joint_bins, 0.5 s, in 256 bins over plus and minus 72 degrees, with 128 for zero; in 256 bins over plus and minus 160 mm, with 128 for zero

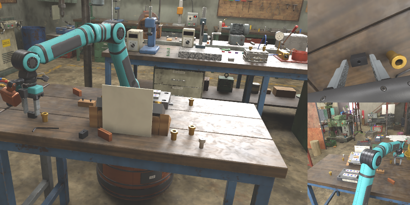R joints 12 19 84 0 77 -13, 828 -158 28, 0 0 -100, -2 100 0, 48. Base. Camera 1677 691 524, -88 -30 -36, -34 94 5

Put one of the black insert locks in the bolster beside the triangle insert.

128 126 126 128 132 130 59 128 128 128
